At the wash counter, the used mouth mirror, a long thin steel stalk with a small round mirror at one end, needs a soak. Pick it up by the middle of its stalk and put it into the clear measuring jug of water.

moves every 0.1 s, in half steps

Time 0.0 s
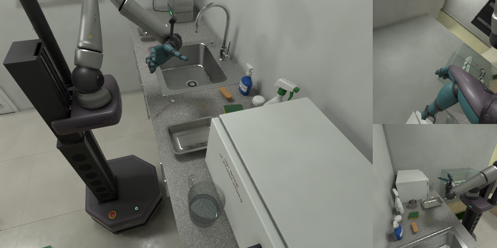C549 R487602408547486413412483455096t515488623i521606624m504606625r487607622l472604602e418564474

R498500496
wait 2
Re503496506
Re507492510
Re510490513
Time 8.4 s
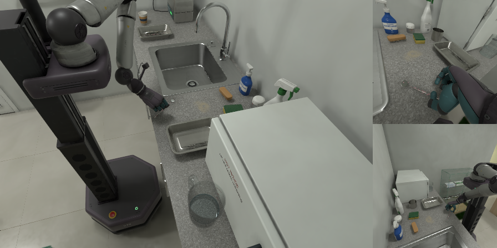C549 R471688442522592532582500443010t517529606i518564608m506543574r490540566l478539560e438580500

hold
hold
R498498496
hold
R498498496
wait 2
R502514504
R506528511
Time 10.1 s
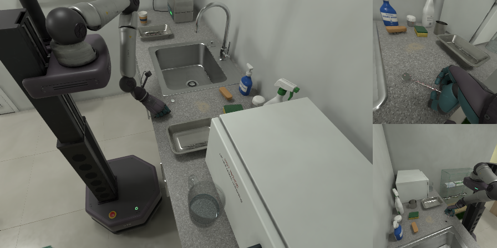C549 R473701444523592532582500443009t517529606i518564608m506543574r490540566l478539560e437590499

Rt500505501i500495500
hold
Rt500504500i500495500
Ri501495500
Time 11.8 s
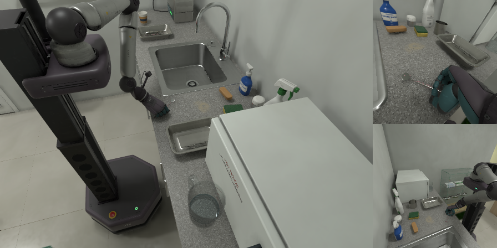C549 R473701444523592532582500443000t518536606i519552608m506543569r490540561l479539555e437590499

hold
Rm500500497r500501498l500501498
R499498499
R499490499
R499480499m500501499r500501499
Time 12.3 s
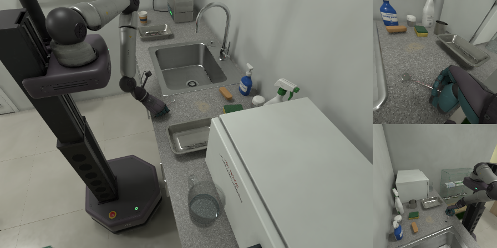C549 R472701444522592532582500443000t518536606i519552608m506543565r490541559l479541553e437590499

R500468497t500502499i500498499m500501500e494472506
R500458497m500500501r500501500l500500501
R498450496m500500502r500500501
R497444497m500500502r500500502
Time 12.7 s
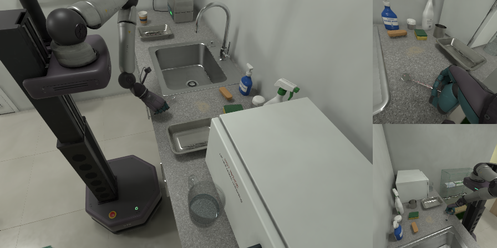C549 R473695444522592532582500443000t518536606i519552608m506544565r490541558l478541553e436584500

R497446497m500500502l501499501
R499456499
R499474499
hold
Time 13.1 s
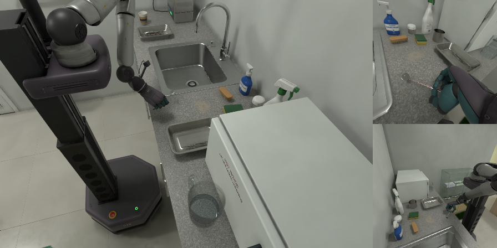C549 R472687444522592532582500443000t518536606i519552608m506544567r490541560l479540554e437576500

hold
R500498497
hold
R501496496
R510482490497502497500e490490502
R519464483494504494500
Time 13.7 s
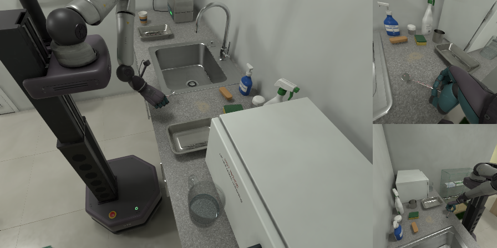C549 R473685444523592532582500443000t518536606i519552608m506544568r490541560l479540554e437575500

R533442471490504490500
R544428459486506486500
R550420445481506485500
R552418434478506485500e497466494
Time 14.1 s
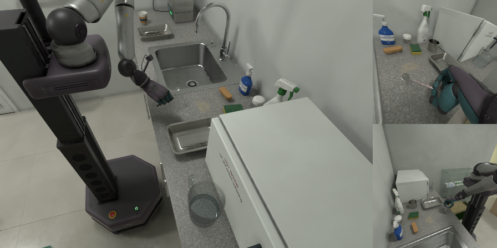C549 R480674438530592524580489441000t518536606i519552608m506544568r490541560l479540554e436568499

R551420421476504485500e506482494
R548424413474502484500e515498495
R542428404471502486500e524508492
R536432399470502491500e528518491
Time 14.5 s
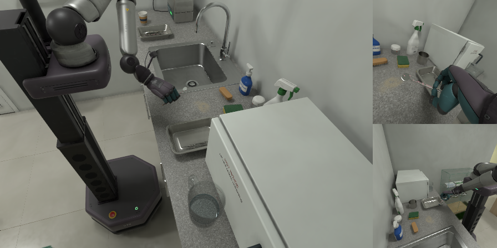C549 R489661423538592509577474442000t518536606i519552608m506544568r490541560l479540554e438566498

R529436395469500492500t500503499e541526486
R525442391467500496500i500497499e549534481
R519446388467498499500t501504498i501496498m500500499r499500499l500501499e559540476
R516450385466498504500t500504498m500500498r499501498
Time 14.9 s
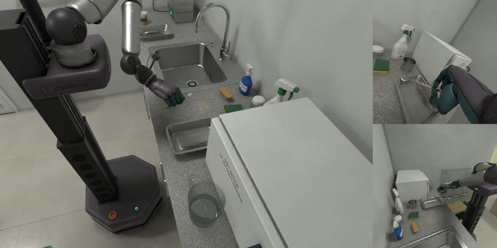C549 R494651404540591491577462449000t518536606i519552608m506544567r490541560l479540554e447570495

R513456382466498506500m500501498l500501498
R513460379466498509500
R513466379468496513500m500500499
R513468377469496518500e582546435
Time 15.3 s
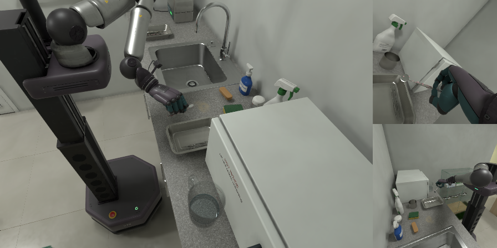C549 R496644386536590476579457457000t518536606i519552608m506545565r490542558l478541553e461577486

R514474375471496522500e579548423
R514476375472494523500e579540415
R517480375475494526500e576530406
R520484375478492529500e571526402
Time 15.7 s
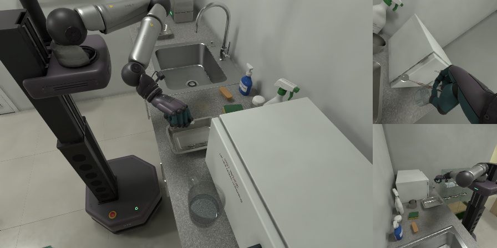C549 R499639361523589460587462468000t518536606i519552608m506544565r490542558l478541552e475584472

R524486374479492533500e564518395
R527490374482490536500e559516395
R531494375485488539500e551514391
R533496376487488540500e544510393
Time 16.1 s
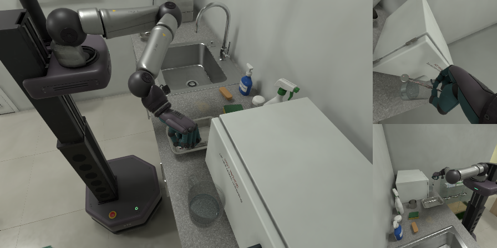C549 R502638342510587452594476476000t518536606i519552608m506544565r490542558l478541552e485587453

R537498380488488541500e536512393
R540500386490488540500
R540504400489488537500
R539506416489488534500e514512422
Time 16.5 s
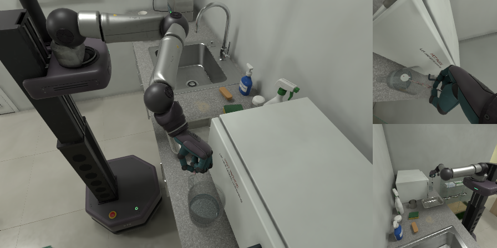C549 R509638319490584446599502484000t518536606i519552608m506544565r490542558l478541552e491588435

R535508434491488530500e509514439
R530506448493490524500e505516452
R522504463495494517500
R516502474496496513500t501504498r500500499
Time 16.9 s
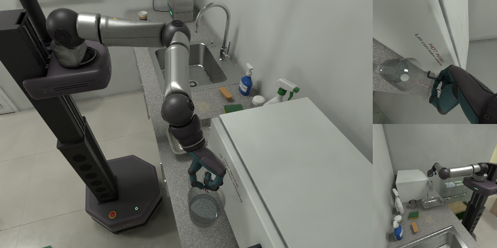C549 R514639309481580442598516490000t518536606i519552608m506544565r490542558l478541552e492590425

R508502486t500503499i500497499m500500501r500500501l500500501
Rm500500502
Rl501499502
Rm500500502r500499501
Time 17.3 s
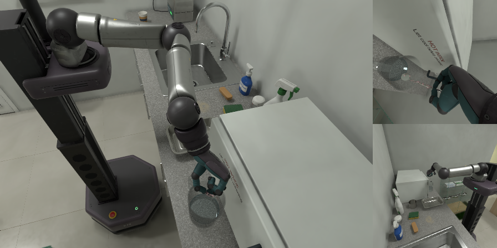C549 R516640306478578441597521491000t518536606i519552609m506544566r490542559l478541553e492591424

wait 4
R496498504
hold
R496498504
hold
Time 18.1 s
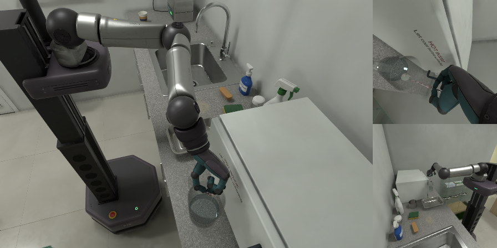C549 R515639307478578441597520491000t518536607i519552609m507544567r490541560l479540554e492591424

hold
hold
R500518503
R502540504
R502568507e494540503
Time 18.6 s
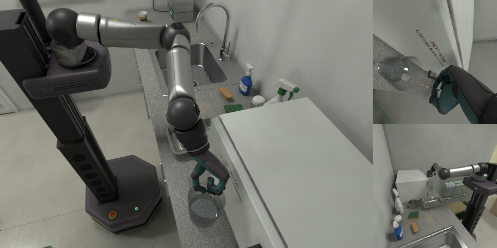C549 R515641307478578441597520491000t518536607i519552609m507544567r490541560l479540554e492592424

R502584504e492552500
R497596503e490556499
R499598501e489554495
R497590500e489548495
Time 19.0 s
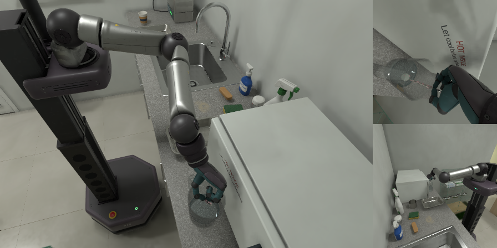C549 R516658308478578441597520491000t518536607i519552609m507544567r490541560l479540554e490601424

R497578500e489542495
R497562503e490534496
R497550503e491528497
R499536501
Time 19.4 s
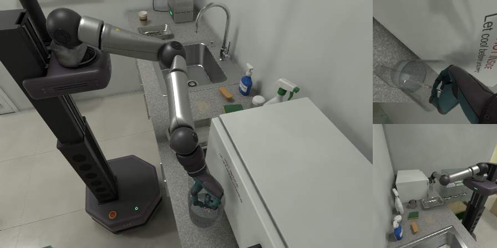C549 R516670308478578441597520491000t518536607i519552609m507544567r490541560l479540554e488607423

R497528500
hold
hold
R499500501
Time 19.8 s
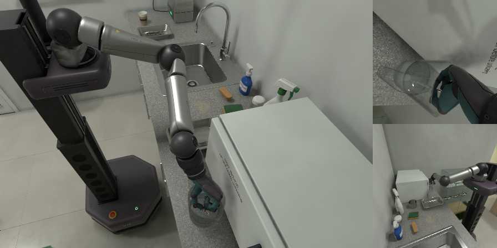C549 R516674308478578441597520491000t518536607i519552609m507544567r490541560l479540554e488609423

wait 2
Rt500501499i500498499
Rt499500500i500499500
Rt500498500i500502500
Rt500496500i499505500
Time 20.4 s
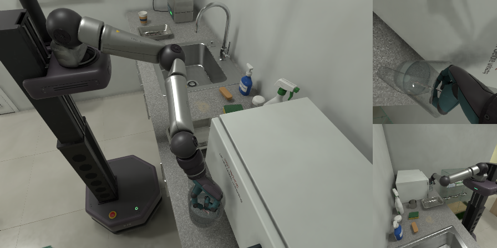C549 R516674308478578441597520491000t517535606i519553609m506544567r490541560l479540554e488609423

Rt501493501i499510500m500500502r500500502l500500501
Rt500497500i499508499l500500502
Rt500500499m500500502r500500503l500500503
Rt500502499m500500502l500500502
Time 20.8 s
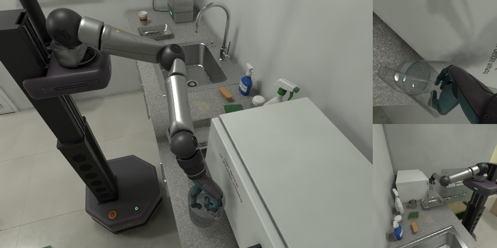C549 R516674308478578441597520491006t518532606i518562608m507544570r490541563l478540557e488609423

R497492500t500501500m500500502r500500502l500500502
R497480500i500499500m500500502r500500502
R497462500i500499500m500500502
R499444501m500500502r500500502l501500501e507476507
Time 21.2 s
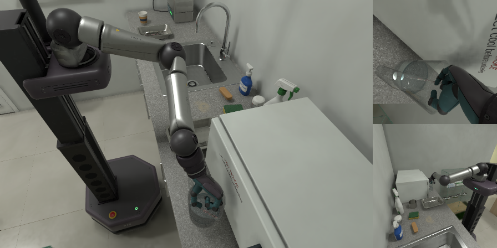C549 R516670308478578441597520491005t518532606i518561608m507544572r490541565l478540558e488608423

R497426503m500500502r500499501
R494412503r500499501l500499501
R493398504t499488500i499512500l500499501e513444510
R489388509t498487501i498514500e512440514
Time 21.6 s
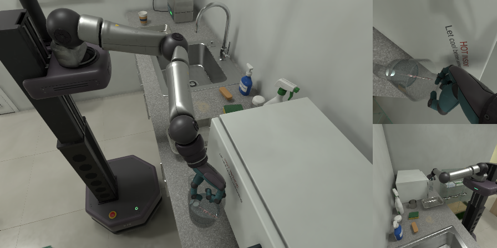C549 R516657308478578441598520491009t518530607i518564608m507544574r490540566l478539560e490600425

R481384517t499489501e508446524
R467388529t499495500
R456404541
R449426548t500499499
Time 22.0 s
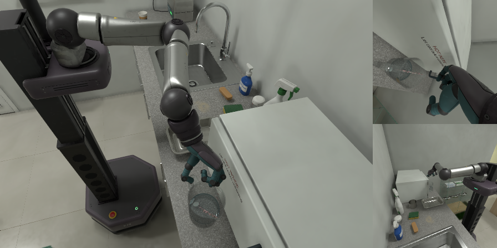C549 R511637313479578441598520491026t516518607i516575608m507544574r490540566l478539560e491591430

R452450548
R457468539e494486538
R469484526e495498526
R482494513
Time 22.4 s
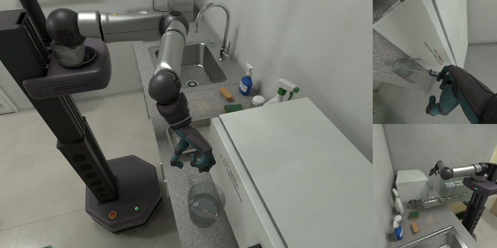C549 R504631320478578441598520491026t516518606i516575608m507544574r490540566l478539560e490587437

R492498506
R496498502
hold
hold
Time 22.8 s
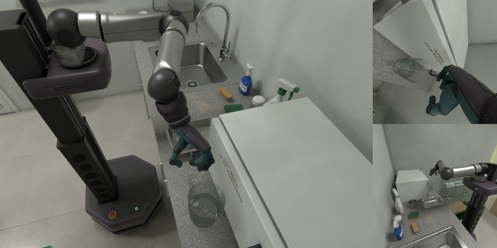C549 R504631320478578441597520491026t516518606i516575608m507544574r490540566l478539560e490587438

hold
hold
hold
hold
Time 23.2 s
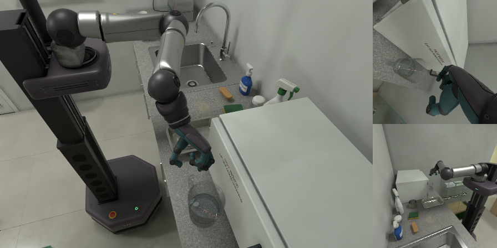C549 R504631320478578441597520491026t516518606i516575608m507544574r490540566l478539560e490587438

done
